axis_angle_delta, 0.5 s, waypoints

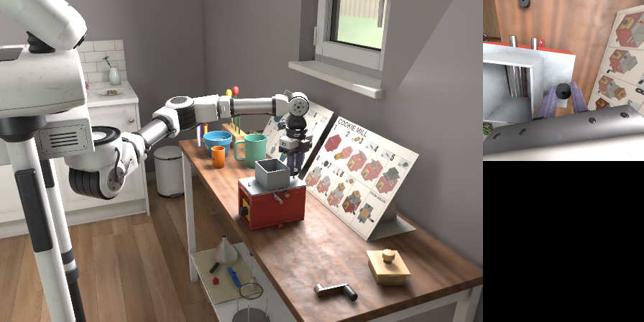R 848 104 158, -1 -1 -100, 94 33 -1, 26. Base. Camera 221 -988 716, 34 86 -39, 93 -38 -1

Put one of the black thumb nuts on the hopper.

position: -0.1 -0.2 -0.2; rotation: -0.13 0.99 0.02 0.2; gripper: 0.0
base: 0.0 0.0 0.0
